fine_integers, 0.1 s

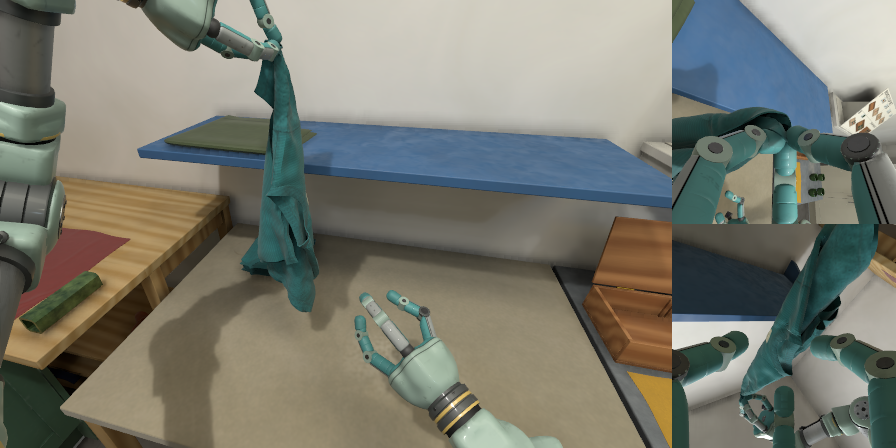R 465 53 247, 68 71 16, -72 69 0, 54, tips 0 -40 147, 28 16 147, -28 16 147. L 560 228 599, 75 -52 -41, 34 -24 91, 0, tips 0 10 144, 5 -5 142, -5 -2 141. Base. Head 14 32. Camera 113 23 618, 82 21 -53, 25 -97 0
46476,5295,24702,-5708,13246,6643,5377,0,-4011,14680,2806,1625,14688,-2774,1619,14686,56029,22833,59920,18194,9483,6090,0,0,1010,14396,502,-478,14222,-482,-171,14135,0,0,0,2511,5507

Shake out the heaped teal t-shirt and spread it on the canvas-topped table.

46465,7161,24561,-5204,12914,6391,4284,0,-3209,14676,2396,1370,14588,-2371,1365,14587,56021,22830,59932,18188,9479,6091,1394,0,-925,13163,-1627,898,12439,1545,898,12483,5,-3,-3,2515,5511
